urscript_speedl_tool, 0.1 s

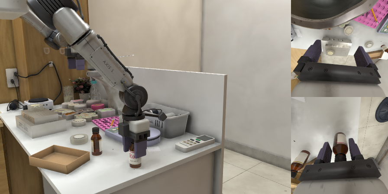R -40 310 738, 0 100 0, 61 0 -79, 50. L -350 85 1269, 0 100 0, 61 0 -79, 94. Camera 364, 0 19 98, 100 2 0

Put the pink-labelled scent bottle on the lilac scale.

speedl(in_tool([0.000, 0.000, 0.000, 0.00, 0.00, 0.00]), a=5) # right
rq_move(165) # right
speedl(in_tool([0.000, 0.000, 0.000, 0.00, 0.00, 0.00]), a=5) # left
rq_move(0) # left
